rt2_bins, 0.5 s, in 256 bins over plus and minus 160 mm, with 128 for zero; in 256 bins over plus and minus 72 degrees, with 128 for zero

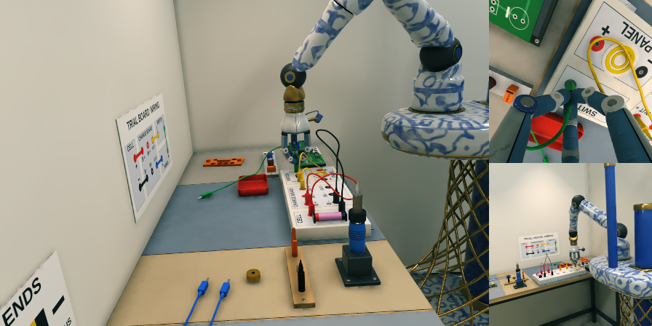R 508 82 874, 1 0 -100, 0 100 0, 0, tips 0 -8 146, 8 5 146, -6 4 144. Base. Camera 617 1180 1234, 4 -95 -31, -100 -2 -8

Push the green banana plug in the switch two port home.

0 129 128 137 128 128 128 254 128 129 127 128 128 127 128 128 128 128 128 128
